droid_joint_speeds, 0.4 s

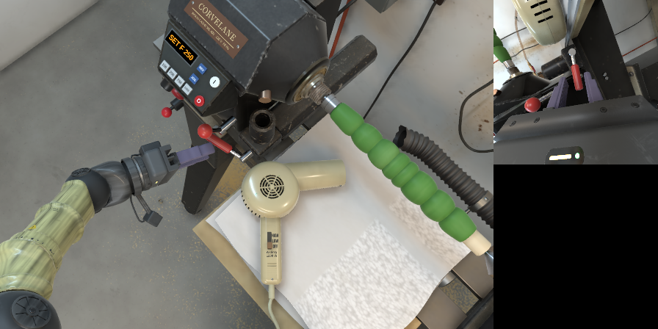R joints -56 74 -33 83 -46 58 58, 606 152 964, 46 -83 -31, 0 35 -94, 32. Torso joints 776. Camera 338 53 1782, 29 2 -96, 5 -100 -1

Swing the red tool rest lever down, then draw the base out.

[0.10, 0.06, -0.05, 0.00, -0.05, -0.13, 0.02, 0.71, 0.000]
